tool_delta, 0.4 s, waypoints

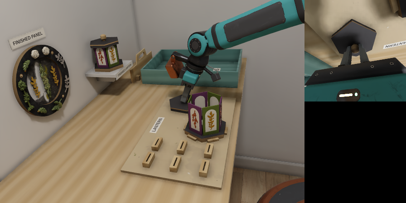R 75 466 897, -31 94 13, -37 0 -93, 22. Camera 512, -5 46 88, 99 11 0

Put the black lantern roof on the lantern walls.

R490509450501500504478
